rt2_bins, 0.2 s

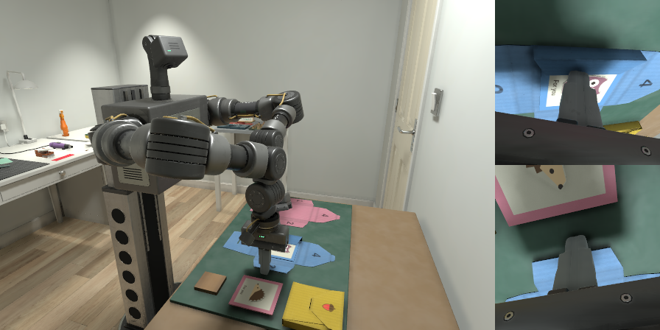R 490 -251 24, 0 -1 -100, -100 -1 0, 0. L 485 -103 33, 28 -31 -91, 96 0 29, 0. Base. Camera 674 -869 521, -33 89 -32, 94 34 -1

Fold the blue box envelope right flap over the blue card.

0 128 128 131 126 128 128 255 128 128 128 128 128 128 254 128 128 128
